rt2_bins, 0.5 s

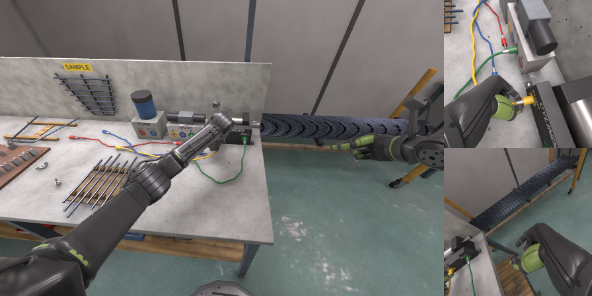R 525 -323 200, 39 70 -60, 68 -66 -32, 14, tips 15 26 124, 15 67 126, 7 43 74, -10 40 66, -21 39 59. L 684 68 48, 56 -40 -73, 2 -87 49, 0, tips 14 -39 124, 16 -58 126, 7 -45 63, -10 -43 56, -22 -42 51. Base. Camera 106 5 553, 72 8 -69, 10 -99 0

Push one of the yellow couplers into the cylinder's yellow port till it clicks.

0 181 194 99 105 104 156 219 128 128 128 128 128 128 128 128 128 128 128 128 128 128 128 109 132 148 129 119 107 209 127 155 135 124 100 136 128 129 135 128 130 135 128 130 133 128 128 128
